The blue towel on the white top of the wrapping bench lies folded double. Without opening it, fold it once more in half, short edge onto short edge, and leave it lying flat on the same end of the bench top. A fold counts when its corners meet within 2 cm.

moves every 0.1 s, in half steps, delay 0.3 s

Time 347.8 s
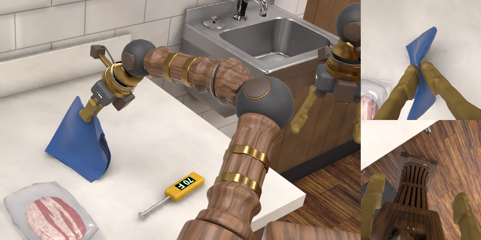C532 R584648476500600500600500491100e646608432 L470679520453583529552500585003e547620446

L543574564
L538564552
L529546536
L521530522
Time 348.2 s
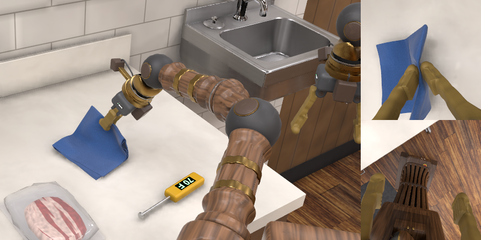C532 R584648476500600500600500491100e646608432 L480695537452583529552501585003e546634453

L511514509
hold
hold
hold
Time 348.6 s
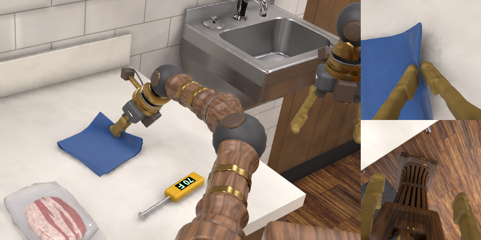C532 R584648476500600500600500491100e646608432 L485703544452583529552501585003e542644456

L502496493500500500517
L504492496500500500527
L507486502
L508476503501502499528
L513456502499500496500
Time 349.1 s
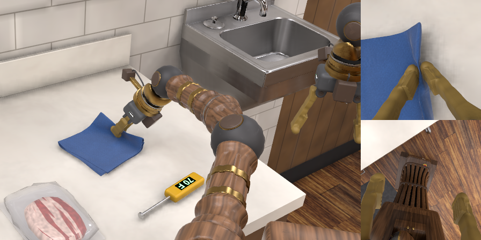C532 R584648476500600500600500491100e646608432 L485704545452583529552500585005e541645457

L513434493496500490535
L518410475489500483500
L523394454485500475540
L528394430483500470527e458456496
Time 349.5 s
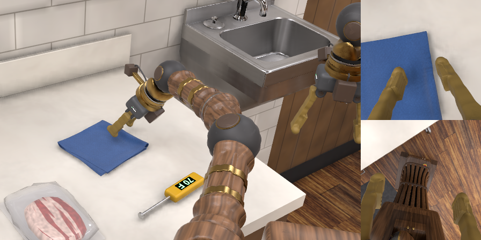C532 R584648476500600500600500491100e646608432 L487700547453583529553500585045e539644457

L530404412481500468500
L529430405483498470500
L524452414485498475500
L515476440489498483500
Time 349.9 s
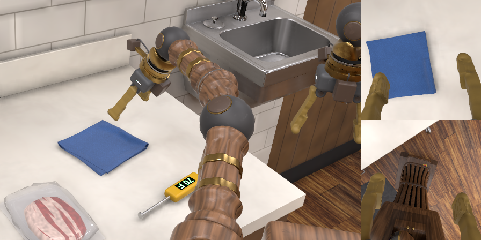C532 R584648476500600500600500491100e646608432 L491683543463590523553500585100e535634455

hold
L505500485497500497500
L502502490
hold
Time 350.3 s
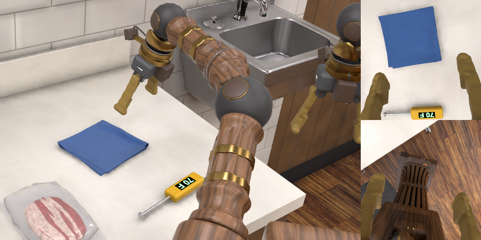C532 R584648476500600500600500491100e646608432 L495673530477596515553500585100e540623450

hold
hold
hold
hold
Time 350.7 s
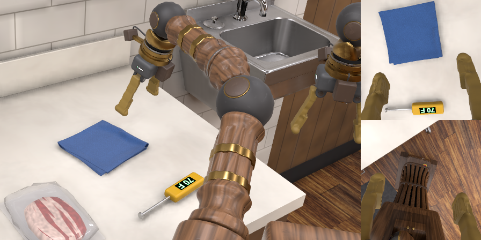C532 R584648476500600500600500491100e646608432 L495673530478597514553500585100e540622450

hold
hold
hold
hold
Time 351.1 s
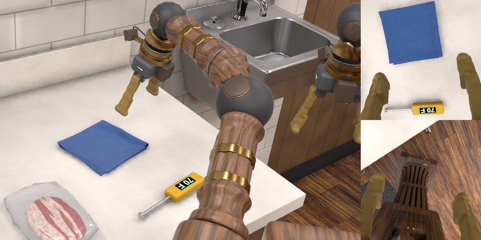C532 R584648476500600500600500491100e646608432 L495673530478597513553500585100e540622450

hold
hold
hold
hold
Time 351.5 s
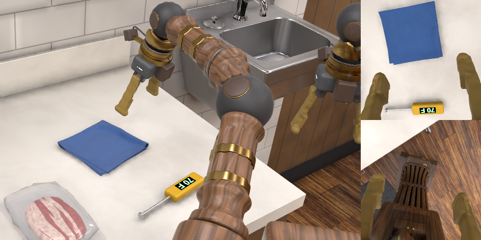C532 R584648476500600500600500491100e646608432 L495673530478597513553500585100e540622450

done
